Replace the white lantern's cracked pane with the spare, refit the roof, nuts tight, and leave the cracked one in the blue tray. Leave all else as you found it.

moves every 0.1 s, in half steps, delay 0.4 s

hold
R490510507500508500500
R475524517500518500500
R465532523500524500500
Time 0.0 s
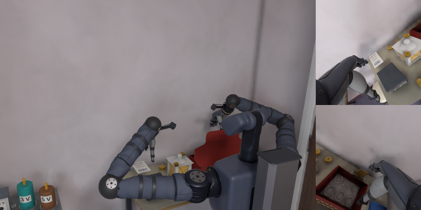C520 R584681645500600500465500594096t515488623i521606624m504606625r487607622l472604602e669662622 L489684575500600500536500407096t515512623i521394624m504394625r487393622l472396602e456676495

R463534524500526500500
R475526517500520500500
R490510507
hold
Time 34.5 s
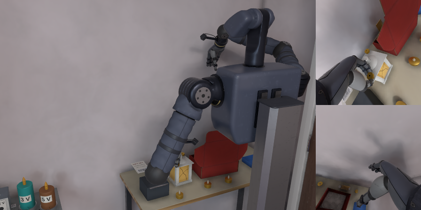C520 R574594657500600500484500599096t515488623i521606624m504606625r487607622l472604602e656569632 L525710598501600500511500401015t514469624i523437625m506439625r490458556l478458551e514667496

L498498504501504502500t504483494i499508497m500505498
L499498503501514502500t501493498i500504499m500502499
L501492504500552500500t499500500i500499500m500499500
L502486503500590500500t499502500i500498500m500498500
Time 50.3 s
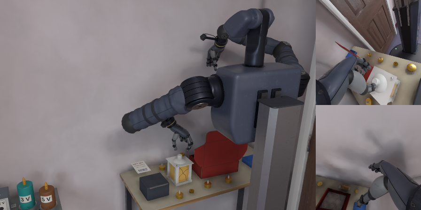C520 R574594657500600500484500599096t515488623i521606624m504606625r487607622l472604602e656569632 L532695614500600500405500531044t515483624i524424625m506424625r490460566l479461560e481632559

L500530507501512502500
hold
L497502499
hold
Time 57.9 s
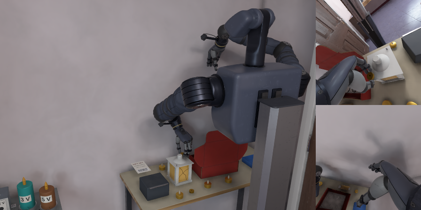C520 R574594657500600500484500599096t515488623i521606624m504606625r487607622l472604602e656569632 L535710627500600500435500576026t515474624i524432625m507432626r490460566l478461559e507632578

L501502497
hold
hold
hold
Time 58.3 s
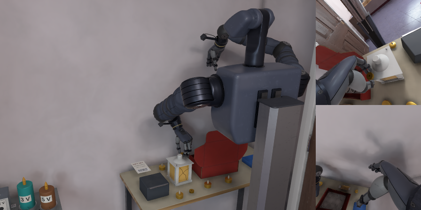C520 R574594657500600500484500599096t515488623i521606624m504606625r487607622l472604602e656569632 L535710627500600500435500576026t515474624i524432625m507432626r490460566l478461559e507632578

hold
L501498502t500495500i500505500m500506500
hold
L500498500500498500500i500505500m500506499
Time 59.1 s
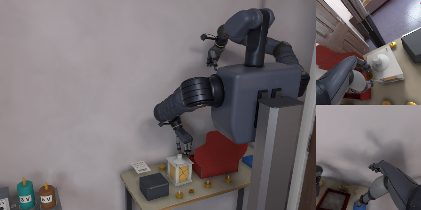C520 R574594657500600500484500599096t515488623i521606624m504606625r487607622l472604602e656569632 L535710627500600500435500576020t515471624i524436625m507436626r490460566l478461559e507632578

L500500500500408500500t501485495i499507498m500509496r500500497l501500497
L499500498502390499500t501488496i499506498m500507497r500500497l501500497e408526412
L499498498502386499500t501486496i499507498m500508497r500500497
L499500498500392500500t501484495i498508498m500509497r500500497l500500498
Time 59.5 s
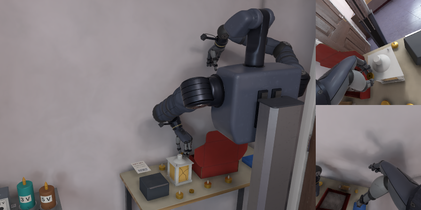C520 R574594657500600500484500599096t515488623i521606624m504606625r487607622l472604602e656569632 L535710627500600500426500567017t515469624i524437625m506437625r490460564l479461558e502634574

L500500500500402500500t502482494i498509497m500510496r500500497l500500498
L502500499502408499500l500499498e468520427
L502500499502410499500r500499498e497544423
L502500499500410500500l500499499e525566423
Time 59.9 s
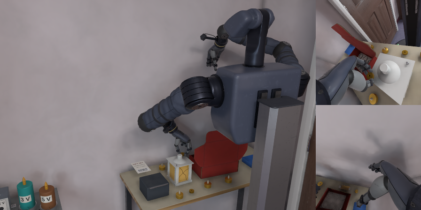C520 R574594657500600500484500599096t515488623i521606624m504606625r487607622l472604602e656569632 L535710627499600500400499493016t514468624i524438625m506437625r490460560l480461554e485639556

L500500500500410500500e541568432
L500500500501410502500t503482494r499499499l500499499
L503500501501402502500
L503500501499394503500
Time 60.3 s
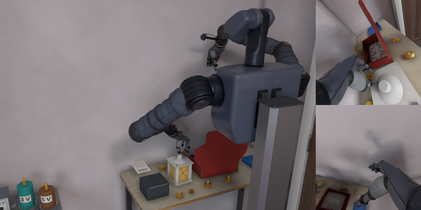C520 R574594657500600500484500599096t515488623i521606624m504606625r487607622l472604602e656569632 L535710626500600500427500431016t514469624i524438625m506437625r491460558l479460552e483647540

L500500500500416500500r500499499l500499500
L500500500501458502500
hold
L500500500498500501500
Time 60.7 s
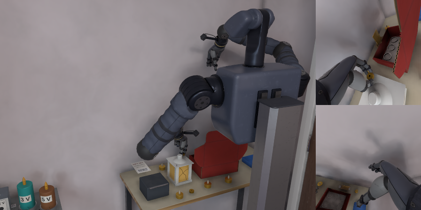C520 R574594657500600500484500599096t515488623i521606624m504606625r487607622l472604602e656569632 L535710626501600500489500401016t514469624i524438625m506437625r490459557l479459551e498661530

hold
Lt504482495i498508498r500499500
L500500500498502501500t502491498i499504499m500505499
L500500500500506500500t499500500i500500499m500499500r500501500
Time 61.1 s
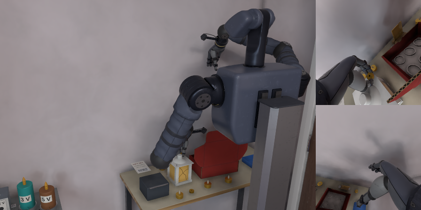C520 R574594657500600500484500599096t515488623i521606624m504606625r487607622l472604602e656569632 L535710626500600501518501402016t514469624i524438625m506437625r490458556l478458551e504664529

L502496499500536500500t500501500i500498500m500498500r500501500
L502490499500580500500t500502500i500497500m500497500
L500486500500600500500t500503499i500497500m500498499
L496488501499598498500i500498500
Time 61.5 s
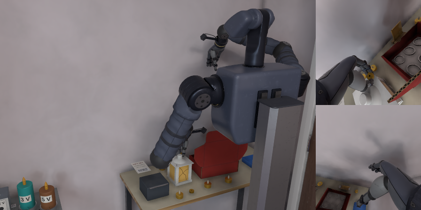C520 R574594657500600500484500599096t515488623i521606624m504606625r487607622l472604602e656569632 L535710627500600500516500401017t514469624i524438625m506437626r490457556l478458551e503664529

L497492499499594498500t500502500m500498500r500500502l500501501
L498494501499592498500i500499500r500500504l501502503
L500496500499592498500r500501503l501503504
L500498500499596498500i500499500r500501506l500501505
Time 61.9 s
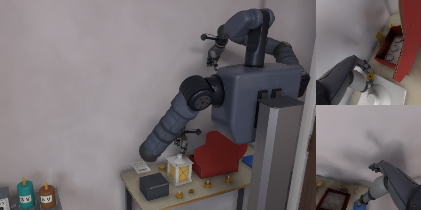C520 R574594657500600500484500599096t515488623i521606624m504606625r487607622l472604602e656569632 L535708626499600500461500408023t514472624i524434625m506434625r490458556l478458551e486652536

L501500502499604498500
L501502502499610498500i500499501r500500504l500500502
L503504501499614498500l500500502
L503508501497616499500t501500500r500500502e582462601
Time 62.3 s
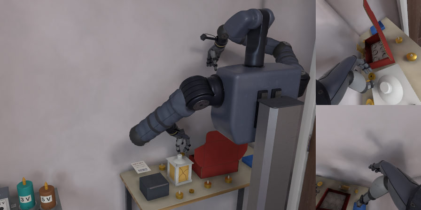C520 R574594657500600500484500599096t515488623i521606624m504606625r487607622l472604602e656569632 L535707626499600500411499454026t514474624i524433625m506432625r490459560l479461555e483643549

L504512499498616501500e595456600
L503508501498590501500l501500501e582468573
L500504500498544501500e544486533
hold
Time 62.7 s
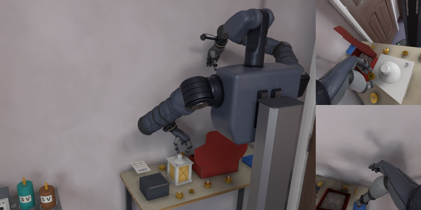C520 R574594657500600500484500599096t515488623i521606624m504606625r487607622l472604602e656569632 L535708627500600501406500534027t514474624i524432626m506432625r490459565l478461558e496637569

hold
hold
hold
L502500499t500497501i500506500m500504500
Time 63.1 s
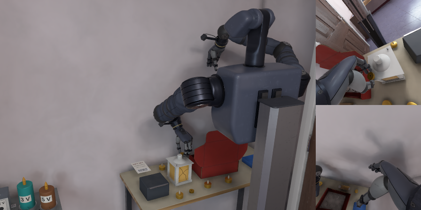C520 R575594657500600500484500599096t515488623i521606624m504606625r487607622l472604602e656569632 L535710627500600500435500576027t515474624i524432626m506432625r490460566l479461559e507633578

Lt500496501i500507500m500505500
Lt500495500m500505500
L499500498500498500500t500497499i499503499m500501499
L499500498500492500500t501491497i499505498m500503498r500500498l500500499
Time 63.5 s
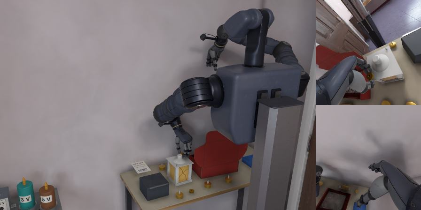C520 R574594657500600500484500599096t515488623i521606624m504606625r487607622l472604602e656569632 L535710627500600500434500576026t515474624i524432626m506432625r490460566l479461559e507633578

L500500500500480500500t501485495i499507497m500506497r500500497l500500497
L500500500500444500500t502482494i499509497m499508497
L500500500500408500500r500500497l501500497
L499498498500390500500m499509497r500500497
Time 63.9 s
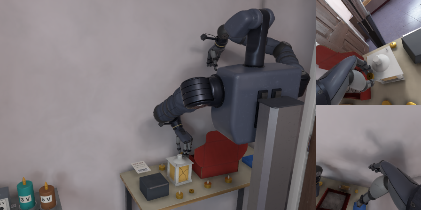C520 R574594657500600500484500599096t515488623i521606624m504606625r487607622l472604602e656569632 L535710627500600500434500575019t515471625i524438626m506436625r490460566l479461559e506633577

L499498498502388499500t503482494i498509497l501499498e422526405
L500500500502390499500r500500497l500500498
L502500499500394500500i498510497m500510496l500500498
L502498499500400500500r500500497l500500498e481540414
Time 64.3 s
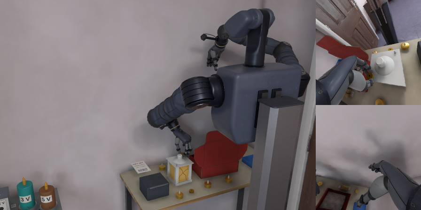C520 R574594657500600500484500599096t515488623i521606624m504606625r487607622l472604602e656569632 L535710627499600500406499534016t515469624i524439625m506437625r490460562l479461556e493639564

L502498499502404499500e518564411
L502500499503406501500e536566421
L502500499501406502500i498509497m500509496r499499499l500499499
L502500499501404502500
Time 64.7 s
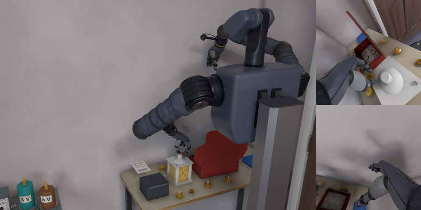C520 R574594657500600500484500599096t515488623i521606624m504606625r487607622l472604602e656569632 L535710626499600499410499456016t515469624i524439625m506437625r491460559l479460553e483644546

L502500499499398503500
L502500499499398503500r500499499l500499499
L502500499501432502500
L502500499499474503500
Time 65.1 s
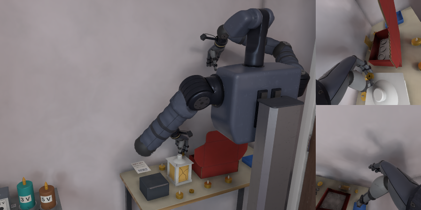C520 R574594657500600500484500599096t515488623i521606624m504606625r487607622l472604602e656569632 L535710626500600500460500408016t514469624i524439625m506437625r490459557l479459552e492657532

Lr500498499
L499500498498500501500
Lt503486496i498507498m499507497r500499500
L501498497500504500500t501495499i499502499m500502499r500501500
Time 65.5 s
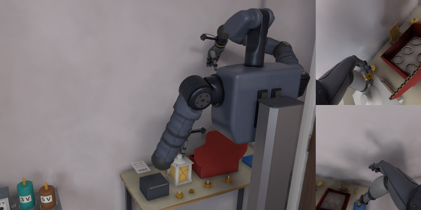C520 R574594657500600500484500599096t515488623i521606624m504606625r487607622l472604602e656569632 L535710627500600501517501401016t514469624i524439625m506437625r490458556l478458551e507665528

L501498497500514500500t499501500i500499500m500499500
L502494499500552500500t499502500i500499500m500498500r500501500
L500488500498592501500t500503500i500498500m500497500
L496486501500606500500t500503500i500497500m500497500
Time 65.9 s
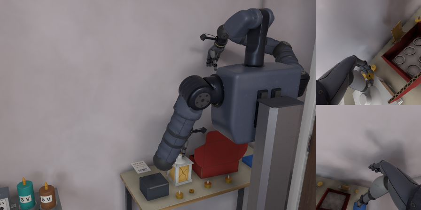C520 R574594657500600500484500599096t515488623i521606624m504606625r487607622l472604602e656569632 L535710627500600500517500401016t515469624i524439626m506437625r490457556l478458551e507665528

L496488501499602498500e422434549
L497492499499598498500i500497500m500499500r500500503l500501503e453446555
L501496502499598498500r500501503e477454563
L499498503499598498500r500501507l501502506
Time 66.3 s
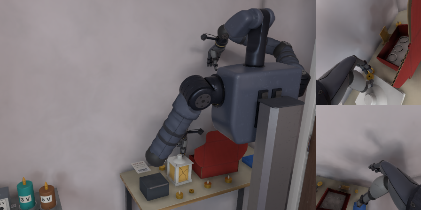C520 R574594657500600500484500599096t515488623i521606624m504606625r487607622l472604602e656569632 L535708626499600500470499405022t514472624i524436626m506433625r490458556l478458551e491656533

L501498502498604497500t501501500l500501504
L500500500498610497500r500501504l500500503
L501502502499612498500r500500502l500500502
L503506501499614498500r500500502
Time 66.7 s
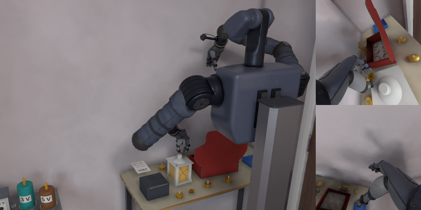C520 R574594657500600500484500599096t515488623i521606624m504606625r487607622l472604602e656569632 L535707626498600500414498449026t514473624i524433626m506432625r490459559l478459553e485646546

L503510501499616498500e583454603
L503510501498602501500l500500501e584456586
L500504500498560501500
hold
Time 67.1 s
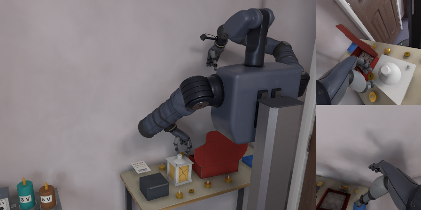C520 R574594657500600500484500599096t515488623i521606624m504606625r487607622l472604602e656569632 L534708627499600500404499527027t515474624i524433626m506432625r490460564l478460558e496639566

hold
L499500498
Lt500496500i500506500m500505500
L501500502
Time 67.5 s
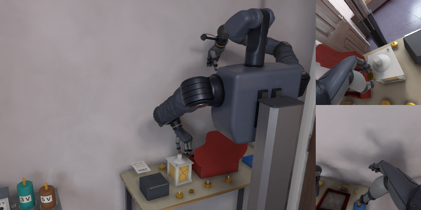C520 R575594658500600500484500599096t515488623i521606624m504606625r487607622l472604602e656569632 L535710627500600500434500575027t515474624i524433626m506432625r490460566l478460559e507634577

Li500505500m500505500
L500500500t500499500m500501500
L499500498500496500500t500492498i499505498m500503498r500500499l501500499
L499500498500490500500t501484495i498508497m500506497r500500497l501500497
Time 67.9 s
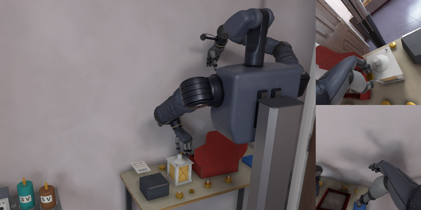C520 R574594657500600500484500599096t515488623i521606624m504606625r487607622l472604602e656569632 L534710627500600500434500576022t515472624i524436626m506434625r490460566l478460559e508633577

L500502500500474500500t501481494i498510496m500508496
L500502500501436502500i498509497r500500497l501500498
L500500500503404501500i498509497m499509497r500500497l500500498
L499500498502390499500l500500498e416534407
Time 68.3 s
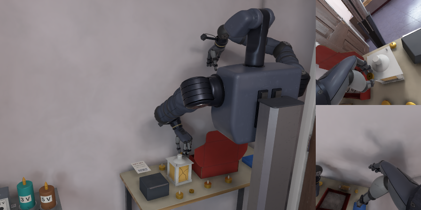C520 R574594657500600500484500599096t515488623i521606624m504606625r487607622l472604602e656569632 L534710627500600500433500574018t515471624i524439625m506437625r490459565l479460558e507634577

L500500500502386499500r500500497l500500498
L498500501502388499500
L501500502502392499500t503483494r499499497l500499498e467534407
L503500501502398499500e506558405
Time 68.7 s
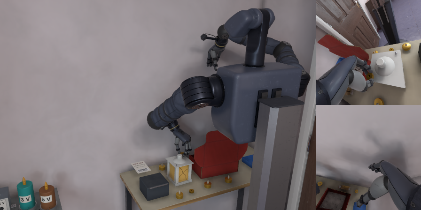C520 R574594657500600500484500599096t515488623i521606624m504606625r487607622l472604602e656569632 L534710626499600500405499530016t515469624i524439625m506437625r491460561l479460555e493640563

L500500500502400499500e535572409
L499500498500398500500r500499499l500499499
L500500500501398502500e563558439
L502502499501396502500
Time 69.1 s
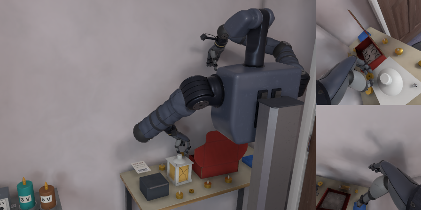C520 R574594657500600500484500599096t515488623i521606624m504606625r487607622l472604602e656568632 L535710626499600499413499451016t515469624i523440625m506437625r490459558l479460553e486649543

L502502499499390503500t503483495r500499499l500500499
L501500497499414503500
L501500497499460503500
L501502497498490501500
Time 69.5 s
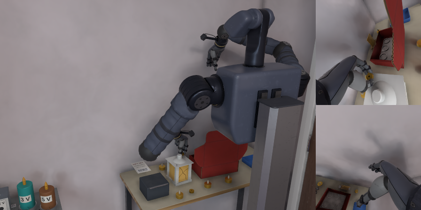C520 R574594657500600500484500599096t515488623i521606624m504606625r487607622l472604602e656569632 L535710627500600500469500405016t514469623i523439625m506437625r490458557l478458552e500662529

hold
hold
Lt503484495
L502500496498504501500t501492498i499505499m500504498
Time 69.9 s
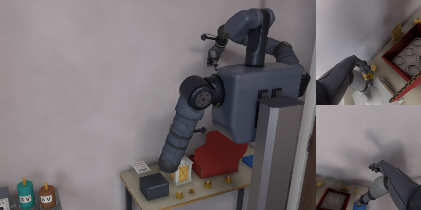C520 R575594657500600500484500599096t515488623i521606624m504606625r487607622l472604602e656569632 L535709627500600501517501402016t514469624i523439625m506437625r490457556l478459551e512667526

L501500497498516501500t500501500i500501500m500501500
L501496497498552501500t500502500i500499500m500499500
L499490498498590501500t500503500i500498500m500498500
L496488498500606500500t500503500i500497500m500497500
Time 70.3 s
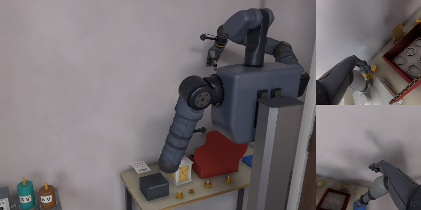C520 R574594657500600500484500599096t515488623i521606624m504606625r487607622l472604602e656569632 L535710627500600500517500402016t515469624i523439625m506437625r490457556l478459551e512667526

L494488499499606498500
L496492501499604498500t500501500i500498499e443442562
L499496503499602498500i500498499r500500503l500501503e476456569
L501498502499604498500i500498500r500501504
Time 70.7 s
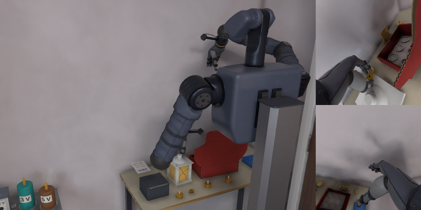C520 R574594657500600500484500599096t515488623i521606624m504606625r487607622l472604602e656569632 L535708627499600500472500404022t515472624i524436626m506434625r490457556l478459551e495659531

L501498502499610498500t500501500r500503504l501502506
L501500502499614498500r500502505
L503504501499616498500m501500500r500501505l500500503
L503506501499618498500r500499503l500500502
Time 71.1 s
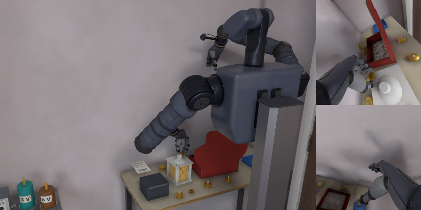C520 R574594657500600500484500599096t515488623i521606624m504606625r487607622l472604602e656569632 L534707627499600500413499450025t515473624i524433625m506433626r490458558l478459552e488648545

L503510501497618499500r500500502
L503508501497594499500r500500502l501500501
L502502499498550501500l501500501
L499500498
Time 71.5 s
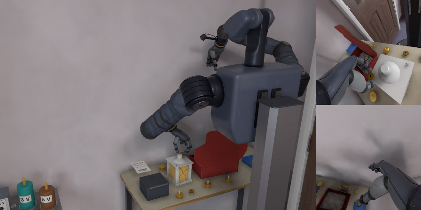C520 R574594657500600500484500599096t515488623i521606624m504606625r487607622l472604602e656569632 L534708627499600501405499531026t515474624i524432625m506433626r490460564l478460557e498641566

hold
hold
hold
Lt500498501i500504500m500504500
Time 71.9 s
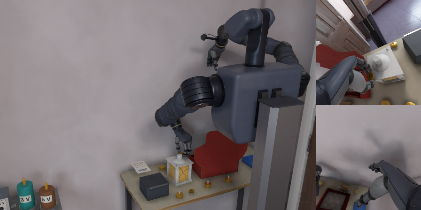C520 R575594658500600500484500599096t515488623i521606624m504606625r487607622l472604602e656569632 L534710627500600500434500576026t515474624i524432625m507433626r490460566l479461559e509636576

Lt500496501i500505500m500506500
L500500500t500496500i500506500m500506500
L497500499500498500500t500495500i500504500
L497500499500492500500t501493498i500502499m500503498r500500499
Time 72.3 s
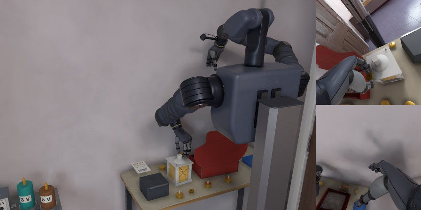C520 R574594657500600500484500599096t515488623i521606624m504606625r487607622l472604602e656569632 L534710627500600500435500576026t515474624i524432625m507433626r490460566l479461559e509636576

L500500500500480500500t501487496i499505498m499506497r500500497l500500498
L500502500500444500500t502482494i498508497m499509495
L500500500502408499500t502485495i499507498m499509496r500500497l501500497
L499500498502390499500t502487496i499506498m500507497r500500497e422544405
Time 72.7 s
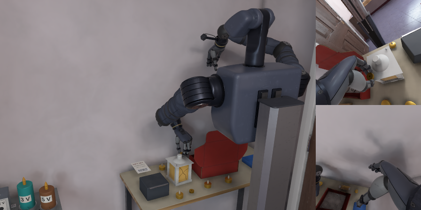C520 R574594657500600500484500599096t515488623i521606624m504606625r487607622l472604602e656569632 L534709627500600500434500575019t515471625i524437626m507437626r490460566l479461559e509636576

L499500498502386499500t502485495i499507497m500508497r500500497l501499498
L499500498500386500500t502483494i498508497m500509496r500500497l500500498
L502500499500388500500t502482494i498509497m499510496r500500497l500500498
L502500499502392499500l500500498e492542405
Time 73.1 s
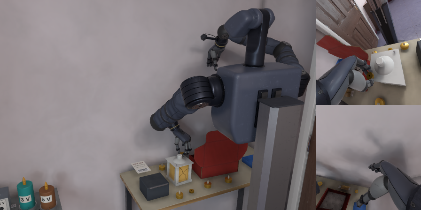C520 R574594657500600500484500599096t515488623i521606624m504606625r487607622l472604602e656569632 L534710627499600500406499534017t515469624i524438625m506437625r490460563l479461556e497643563

L502498499503394501500r500499498l500499498e516550412
L502498499503396501500m500510496l500499498
L502500499503398501500
L503500501501396502500r499499499l500499499e592558451
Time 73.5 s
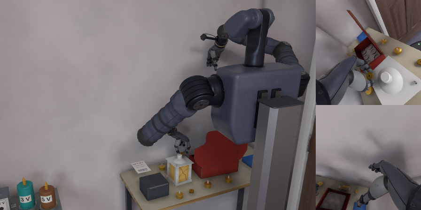C520 R574594657500600500484500599096t515488623i521606624m504606625r487607622l472604602e656569632 L534710627499600499412499453017t515469624i523438625m506437625r490460559l479460554e489651542

L504500499500390500500
L502498499501414502500
L502498499499460503500r500499499
hold
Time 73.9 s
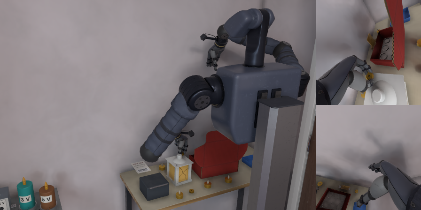C520 R574594657500600500484500599096t515488623i521606624m504606625r487607622l472604602e656569632 L534710627500600500469500405016t514469624i523438625m506437625r490459558l479459552e501662528

Lt503486496i499507498m500509496r500499499
Lt502489497i499505499m500508497r500499499
Lt502490498m500507498
L502500499500502500500t500496499i500502499m500503499
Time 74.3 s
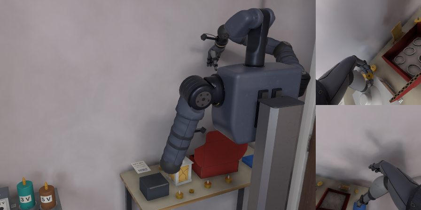C520 R575594657500600500484500599096t515488623i521606624m504606625r487607622l472604602e656568632 L535710627500600500517500402016t514469624i523438625m506437625r490458557l478458551e514668526

L502500499500510500500t499500500i500500499m499500500r500501500
L502494499500542500500t500502500i500499500m500498500
L500488500500582500500t500503500i500498500m500497500
L497486499500602500500i500498500m500498499
